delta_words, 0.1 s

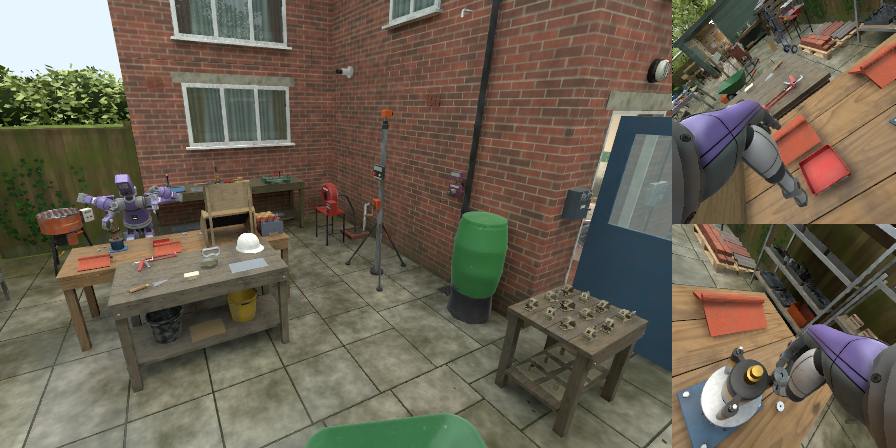R -2152 1122 2921, -1 100 1, -50 0 -87, 18, tips 15 30 124, 24 65 125, 6 63 125, -10 40 59. L -1780 1000 3089, 0 100 0, -41 0 91, 72, tips 15 12 123, 15 -106 124, 6 -44 74, -10 -40 66. Base. Camera 2097, 0 34 94, 100 -1 0

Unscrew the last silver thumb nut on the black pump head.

R right 1 near 1 ccw 26 tipright 1 close 15t502515496i498491497m500496498r500501498 L right 0 tipaway 0t500500500i500500500m500500500r500500500 B500500500
